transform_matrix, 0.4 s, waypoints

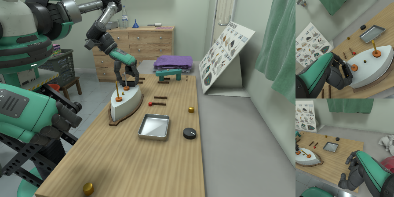R 417 -289 156, -16 57 -81, 98 1 -19, 19, tips 17 23 106, 17 71 107, 7 44 74, -10 40 66, -21 39 60. L 443 77 93, 3 0 -100, -100 -2 -3, 29, tips 17 -17 124, 14 -77 125, 6 -45 62, -10 -43 55, -22 -42 51. Base. Camera 669 -533 364, -21 85 -48, 98 21 -4
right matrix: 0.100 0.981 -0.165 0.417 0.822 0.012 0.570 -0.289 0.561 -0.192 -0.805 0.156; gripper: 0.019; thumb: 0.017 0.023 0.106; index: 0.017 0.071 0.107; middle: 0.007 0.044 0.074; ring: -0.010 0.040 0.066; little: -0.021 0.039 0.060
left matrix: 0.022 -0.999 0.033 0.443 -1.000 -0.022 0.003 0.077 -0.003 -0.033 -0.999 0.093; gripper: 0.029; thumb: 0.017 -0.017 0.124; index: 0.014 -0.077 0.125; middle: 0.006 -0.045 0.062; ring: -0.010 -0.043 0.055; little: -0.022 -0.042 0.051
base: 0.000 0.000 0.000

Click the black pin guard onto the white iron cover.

right matrix: 0.101 0.981 -0.166 0.419 0.822 0.012 0.570 -0.289 0.561 -0.194 -0.805 0.156
left matrix: 0.023 -0.999 0.023 0.443 -1.000 -0.023 0.006 0.077 -0.006 -0.023 -1.000 0.080; gripper: 0.014; thumb: 0.019 -0.060 0.108; index: 0.022 -0.032 0.107; ring: -0.010 -0.044 0.055; little: -0.022 -0.042 0.050
